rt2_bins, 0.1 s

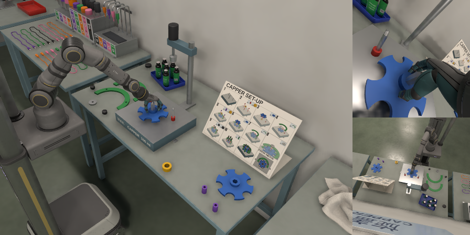R 508 -201 102, 1 0 -100, 94 -35 0, 49, tips 12 8 105, 20 70 106, 5 68 105. Base. Camera -267 -1204 1082, 53 56 -63, 73 -68 1

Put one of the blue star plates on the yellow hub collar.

0 128 128 128 128 128 128 84 128 128 128 128 128 128 128 129 128 128 128 128
